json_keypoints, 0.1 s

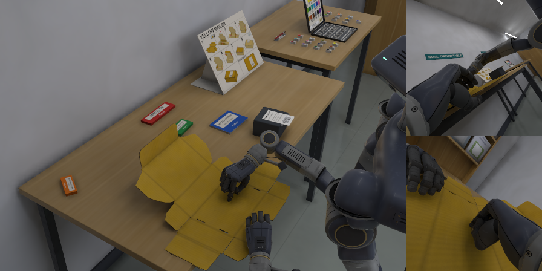R 502 -21 13, 13 43 -89, 25 86 45, 0, tips 21 44 80, 17 48 125, 6 44 75, -10 40 66, -22 39 60. L 353 21 7, 39 -82 -43, -27 34 -90, 26, tips 15 -26 124, 21 -68 125, 4 -68 125, -13 -68 122, -27 -70 109. Base. Camera -26 977 1040, 44 -70 -57, -84 -54 1
{"right": {"points": [487.0, -72.0, 120.5, 499.8, -29.2, 8.7, 504.9, -12.0, 17.6], "thumb": [21.3, 43.9, 80.3], "index": [17.1, 48.4, 124.7], "middle": [6.2, 43.7, 74.6], "ring": [-10.0, 40.2, 66.0], "little": [-22.3, 38.9, 59.8]}, "left": {"points": [306.6, 118.9, 58.2, 346.5, 28.8, -14.1, 359.1, 12.8, 27.6], "thumb": [15.3, -26.2, 124.0], "index": [20.7, -67.7, 125.0], "middle": [4.1, -67.6, 125.0], "ring": [-12.6, -68.0, 121.6], "little": [-27.5, -70.0, 109.3]}, "base": [0.0, 0.0, 0.000]}

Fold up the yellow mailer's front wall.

{"right": {"points": [487.8, -70.7, 112.5, 499.8, -29.3, 0.0, 504.9, -12.0, 8.7], "thumb": [21.7, 44.3, 80.5], "index": [17.0, 45.8, 123.8], "middle": [6.4, 44.1, 75.2], "ring": [-10.2, 40.2, 66.3], "little": [-22.2, 38.7, 60.3]}, "left": {"points": [308.8, 119.3, 69.2, 347.7, 29.4, -3.8, 360.5, 13.3, 37.5], "thumb": [15.4, -26.1, 124.0], "index": [20.6, -67.7, 125.0], "middle": [4.1, -66.8, 125.1], "little": [-27.4, -70.3, 109.1]}, "base": [0.0, -0.1, 0.000]}
